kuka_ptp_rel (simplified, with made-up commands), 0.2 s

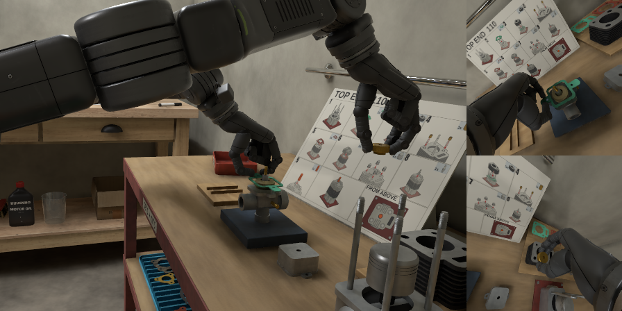R joints 119 12 -91 43 -102 76 -143, 733 -127 212, 0 0 -100, 100 -8 0, 19, tips 15 29 124, 23 62 125, 6 64 125, -10 43 55, -22 42 51. L joints 106 30 -86 101 56 -83 82, 596 78 98, 9 -10 -99, -99 -15 -7, 4, tips 18 -33 106, 19 -59 109, 6 -45 62, -10 -43 56, -22 -42 51. Torso joints 172. Base. Camera 390 -718 329, 19 96 -22, 98 -18 6

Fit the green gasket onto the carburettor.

R: GRIP(4.6)
L: PTP_REL {A1 -0.50, A2 0.33, A3 -0.12, A4 0.23, A5 -0.31, A6 0.77, A7 -0.54}
L: GRIP(0.4)
